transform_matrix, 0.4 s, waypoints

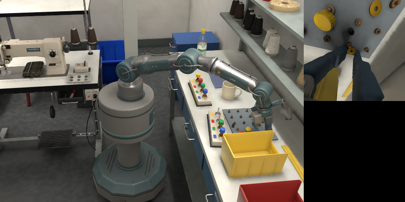R 769 -350 22, 25 -9 -96, 94 28 21, 21. Camera 357 -1580 1025, -10 82 -56, 99 12 0
matrix: -0.249 0.936 0.248 0.769 0.956 0.279 -0.094 -0.350 -0.157 0.214 -0.964 0.022; gripper: 0.021

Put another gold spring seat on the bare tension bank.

matrix: -0.246 0.936 0.251 0.770 0.957 0.275 -0.087 -0.348 -0.151 0.219 -0.964 0.015; gripper: 0.013
